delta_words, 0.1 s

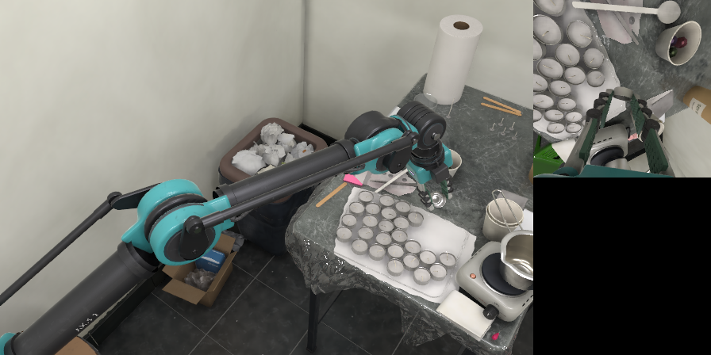R 357 909 725, 35 94 5, 85 -34 40, 35. Camera 993, -3 75 66, 100 4 0

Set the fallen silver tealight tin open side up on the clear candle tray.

R left 1 near 10 tipnear 7 ccw 6 tipright 3 close 4
